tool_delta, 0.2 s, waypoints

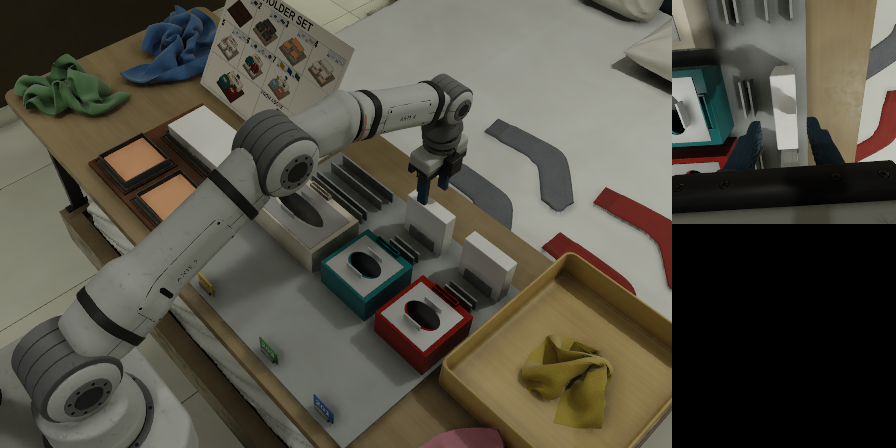R 192 989 924, 0 100 -1, 74 1 67, 48. Camera 1145, 0 76 65, 100 0 0

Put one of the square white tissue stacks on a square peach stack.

R499501503500501501500
